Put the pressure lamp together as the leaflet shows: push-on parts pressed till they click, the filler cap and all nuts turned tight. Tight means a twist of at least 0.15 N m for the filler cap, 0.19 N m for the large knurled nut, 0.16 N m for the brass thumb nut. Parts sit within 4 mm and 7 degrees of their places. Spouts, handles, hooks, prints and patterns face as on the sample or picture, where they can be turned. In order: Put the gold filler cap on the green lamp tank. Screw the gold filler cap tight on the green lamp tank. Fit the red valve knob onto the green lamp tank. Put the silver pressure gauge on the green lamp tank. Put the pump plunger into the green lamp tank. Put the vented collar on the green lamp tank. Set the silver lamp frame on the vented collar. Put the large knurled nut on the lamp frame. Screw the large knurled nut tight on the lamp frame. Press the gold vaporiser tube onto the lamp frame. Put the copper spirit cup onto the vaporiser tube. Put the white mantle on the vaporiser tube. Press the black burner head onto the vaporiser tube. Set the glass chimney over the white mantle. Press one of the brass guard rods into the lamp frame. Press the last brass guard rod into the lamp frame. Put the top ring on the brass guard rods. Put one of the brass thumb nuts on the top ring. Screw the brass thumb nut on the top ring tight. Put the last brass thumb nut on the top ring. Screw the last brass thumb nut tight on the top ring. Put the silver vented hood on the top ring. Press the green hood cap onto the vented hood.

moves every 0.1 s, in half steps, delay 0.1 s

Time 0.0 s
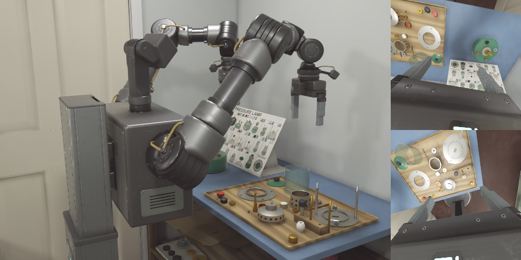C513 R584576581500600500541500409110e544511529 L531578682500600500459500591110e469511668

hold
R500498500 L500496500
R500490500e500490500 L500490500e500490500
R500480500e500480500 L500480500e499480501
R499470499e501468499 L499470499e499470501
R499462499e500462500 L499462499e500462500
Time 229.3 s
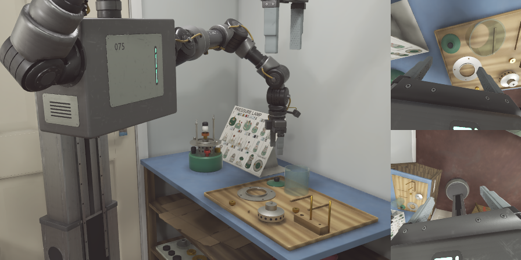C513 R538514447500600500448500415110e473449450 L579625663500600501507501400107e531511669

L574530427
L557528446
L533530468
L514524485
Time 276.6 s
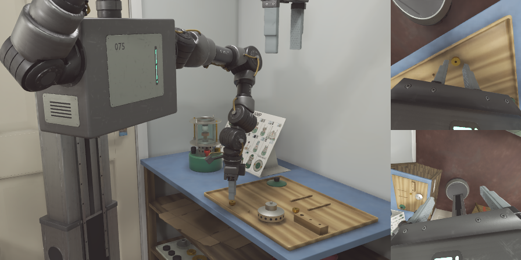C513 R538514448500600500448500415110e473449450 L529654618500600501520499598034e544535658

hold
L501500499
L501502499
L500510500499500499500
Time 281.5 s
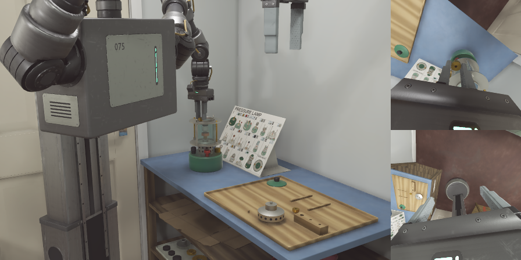C513 R538514447500600500448500415110e473449450 L502597706501600499425501566023e479476673

L482472557501480501500
L490496534503486500500
L496510516503492500500
L499508504500496500500
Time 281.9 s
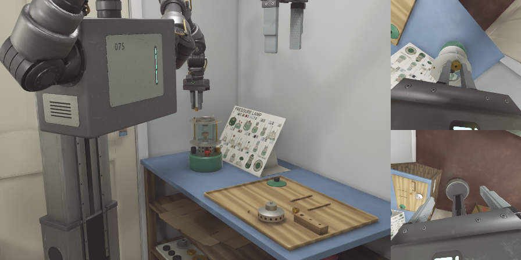C513 R538514448500600500448500415110e473449450 L498591719500600500416500554023e478477674

hold
hold
L499512499
L497524497
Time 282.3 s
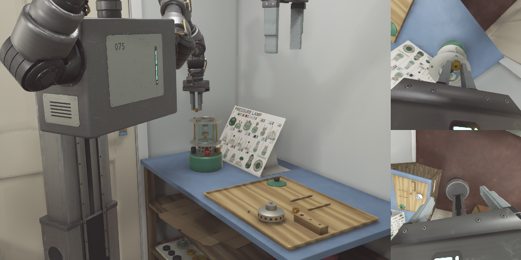C513 R538514447500600500448500415110e473449450 L498592720500600500415500552023e478478674

L499536499
L500538500
L500534500
L500526500
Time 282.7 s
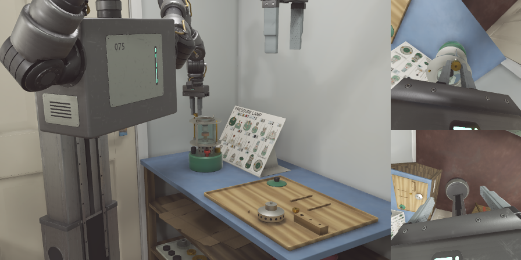C513 R538514447500600500448500415110e473449450 L497598719500600500415501552023e478483676

L500522500
L500520497
hold
L499504499
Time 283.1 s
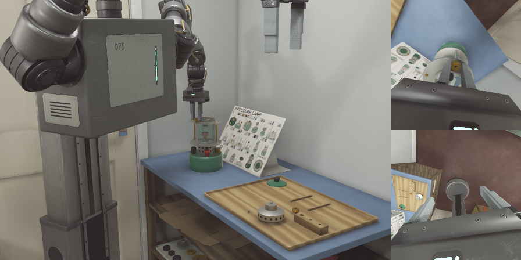C513 R538514447500600500448500415110e473449450 L497603720500600500415500552023e478487678

hold
hold
L499504499500546500500
L499504499500594500500
L499504499500616500500e545488496
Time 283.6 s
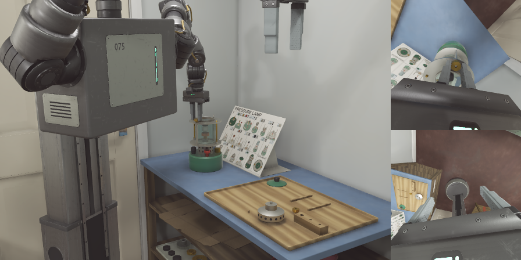C513 R538514447500600500448500415110e473449450 L497603720501600500421501561023e479487678

L499504499500620500500
L499504499501620501500
L499504499501620501500
L499504499501618501500
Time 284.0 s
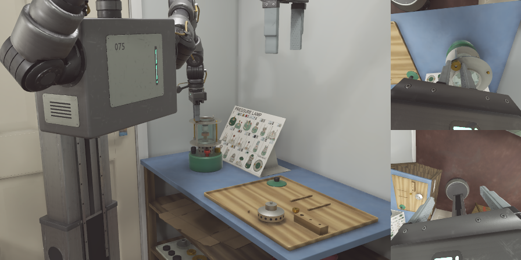C513 R538514447500600500448500415110e473449450 L498603719501600500491500600023e487484677

L497504500501618501500
L497504500501620501500
L499504501501620499500e548510496
L499504501501620499500
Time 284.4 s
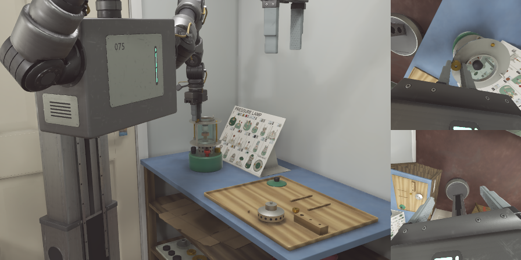C513 R538514447500600500448500415110e473449450 L497603719500600500567500574023e495484676

L499504501501620499500
L499504501501620499500
L499504501501620499500
L499504501501618499500e530516498
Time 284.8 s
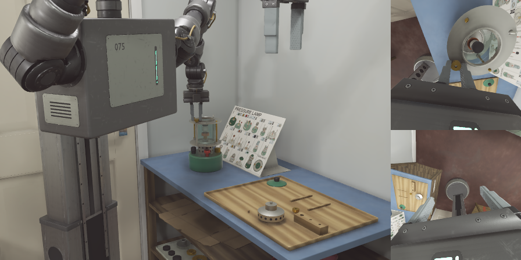C513 R538514447500600500448500415110e473449450 L497604719500600499600500499023e504487675

L500504500501620499500e516510498
L500504500501620499500e503504500
L500504500501620499500e499502501
L500504500500620500500e499502501
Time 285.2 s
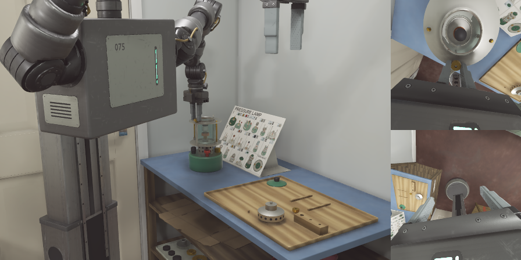C513 R538514447500600500448500415110e473449450 L497604719500600500559500419023e508488674

L500504500500618500500e501504501
L500504500500620500500e501504501
L500504500500612500500e501504501
L501504499500572500500
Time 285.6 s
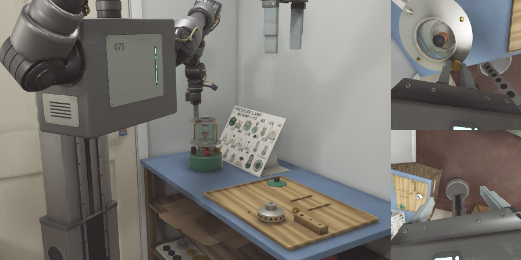C513 R538514447500600500448500415110e473449450 L497604719500600500490500401023e508489674

L501504499500530500500
hold
hold
hold
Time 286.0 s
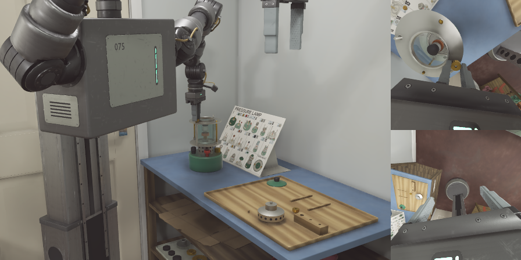C513 R538514447500600500448500415110e473449450 L497604719500600500459500409023e509489674

L501502499500492500510
L501502499500454500509
L501500499500412500500
L500498500500388500500
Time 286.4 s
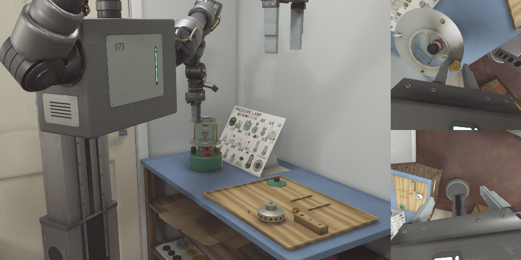C513 R538514447500600500448500415110e473449450 L497604719500600500470500405033e508488674

L497498500500384500500
L499498499500382500500
L500498500500382500500
L500500500500382500500
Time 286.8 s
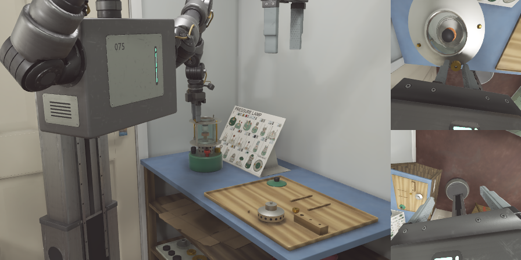C513 R538514447500600500448500415110e473449450 L497604719501600500548499412032e500485675

L500500500500384500500
L500500500499384501500
L500498500499384501500
L500498500500384500500
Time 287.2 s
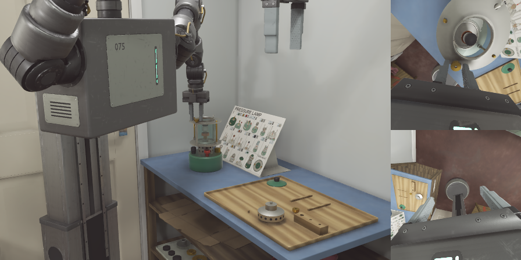C513 R538514447500600500448500415110e473449450 L497604719501600500597499477032e491484676

L499500499500384500500
L499500499500384500500
L500498500500382500500
L500498500499382501500
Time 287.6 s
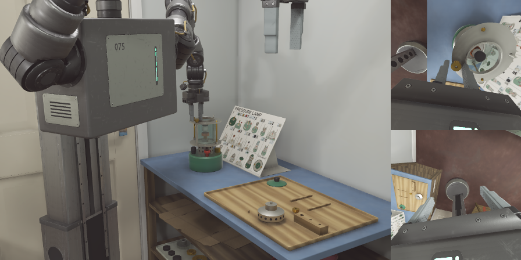C513 R538514447500600500448500415110e473449450 L497604719501600500583499556032e482485677

L500500500499384501500
L501500499500384500500
L500500500500384500500
L500500500500384500500
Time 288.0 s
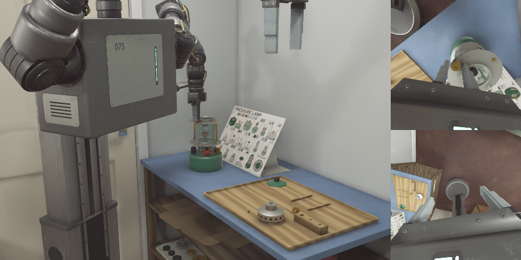C513 R538514447500600500448500415110e473449450 L497604719501600500514500599032e474489678

L499500501500384500500
L500500500500382500500
L500498500497390500496
L501500499497426500500
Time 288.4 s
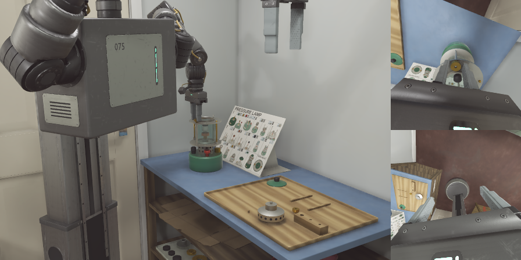C513 R538514447500600500448500415110e473449450 L497604719501600501437500578032e467494679

L500500500500476500496
L500500500500538500500
L500500500500588500496
L500500500500614500500
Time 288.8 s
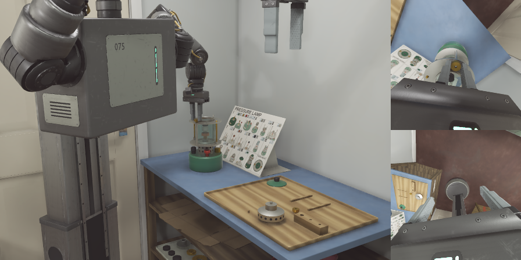C513 R538514447500600500448500415110e473449450 L497604719501600500421501562024e466496679

L500500500501620499496
L500500500501618499500
L500500500501618499500
L500500500501618501500
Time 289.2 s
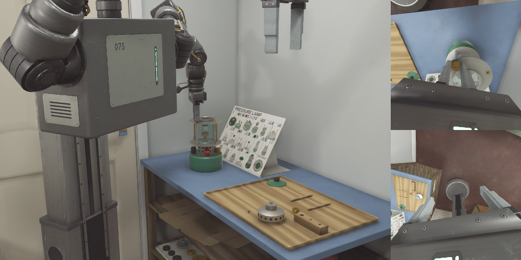C513 R538514447500600500448500415110e473449450 L497604719501600500491501600023e472491678

L500500500503618500500
L500500500501616499500
L500500500501618499500
L500500500503618500500
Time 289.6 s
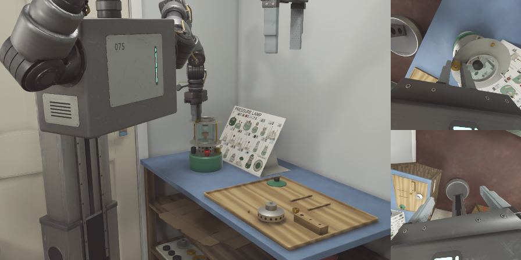C513 R538514447500600500448500415110e473449450 L497604719501600499568500573023e479487678

L500500500501616499500e547488495
L500500500501618499500
L500500500501616499500
L500500500501618499500
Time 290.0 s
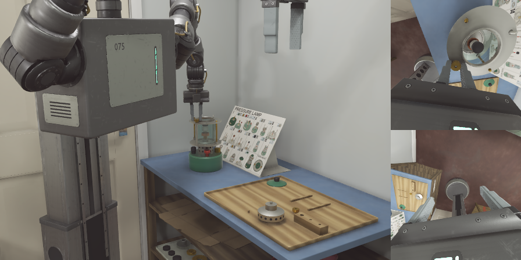C513 R538514447500600500448500415110e473449450 L497604719500600499600500499023e489485677

L500500500501618499500
L500500500501618499500
L500500500501618499500
L500500500500618500500
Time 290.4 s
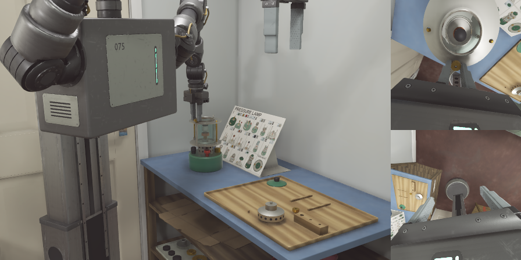C513 R538514447500600500448500415110e473449450 L497604719500600500566500425023e497485676

L500500500500616500500
L500500500500616500500
L500500500500610500500
L500500500500572500500
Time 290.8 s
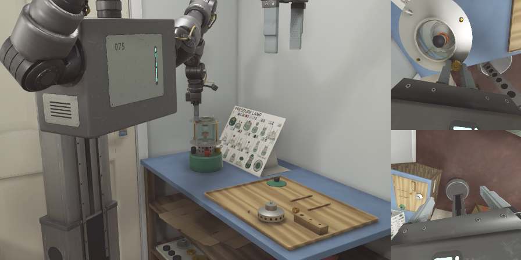C513 R538514447500600500448500415110e473449450 L497604719500600500489500401023e506487675

hold
L500500500500504500500
hold
hold
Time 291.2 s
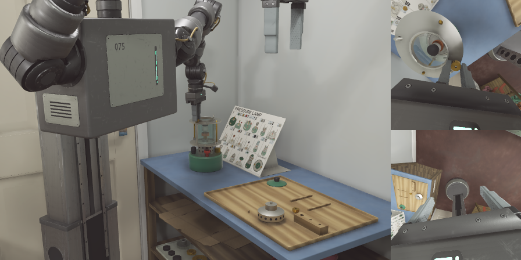C513 R538514447500600500448500415110e473449450 L497604719500600500458500409023e508489674

L500500500500454500510
L500500500500408500509
L500500500500384500500
L499498499500382500500
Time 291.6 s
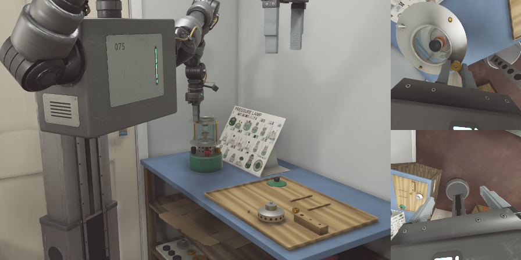C513 R538514447500600500448500415110e473449450 L497604719500600500487500401033e506487675

L499498499500382500500
L499498499500382500500
L500498500500382500500
L500498500500384500500
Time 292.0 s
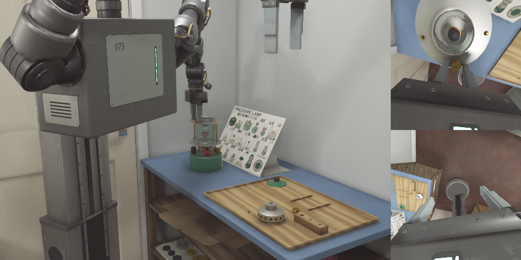C513 R538514447500600500448500415110e473449450 L497604719501600500566500425032e497484676

L500500500500384500500
L500500500497384500500
L500498500497384500500
L500498500500384500500
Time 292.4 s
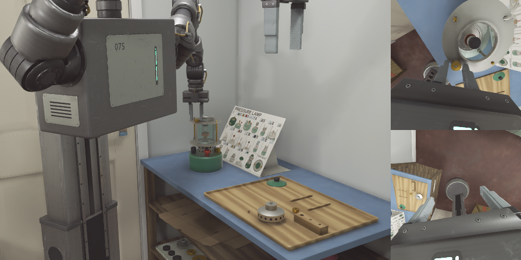C513 R538514447500600500448500415110e473449450 L497604719501600500600499497032e488484677

L499500499501384501500
L499500499499382501500
L500498500499382501500
L500498500500382500500
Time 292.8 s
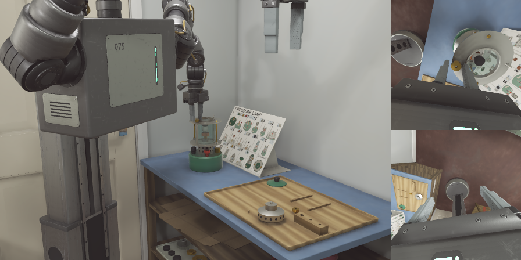C513 R538514447500600500448500415110e473449450 L497604719501600500570500572032e480486677

L500500500500382500500
L500500500500384500500
L500498500500384500500
L500498500500384500500
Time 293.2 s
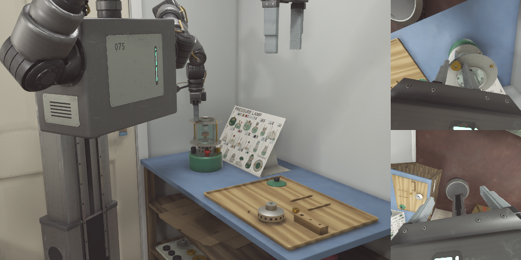C513 R538514447500600500448500415110e473449450 L497603719501600500494500600032e472490678

L500500500497382500500
L500500500497390500496
L500500500500426500500
L499500499500476500500
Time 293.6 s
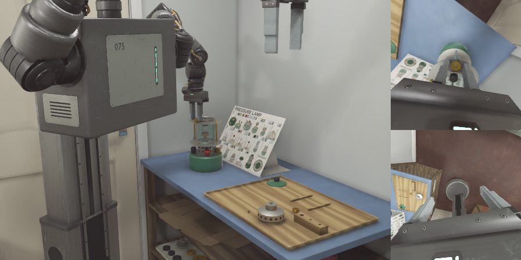C513 R538514447500600500448500415110e473449450 L497603719501600500419501558031e465497679

L500500497500540500496
L500500500500588500500e527474498
L500500500501612501496
L500498500501618501500
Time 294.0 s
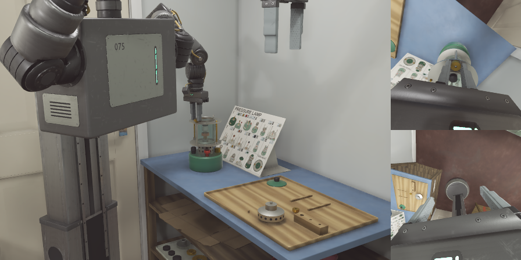C513 R538514447500600500448500415110e473449450 L497603719501600500435501576024e467495679

L500498500500618500496
L500500500501618499500
L500500500501616499500
L500500500500616500500
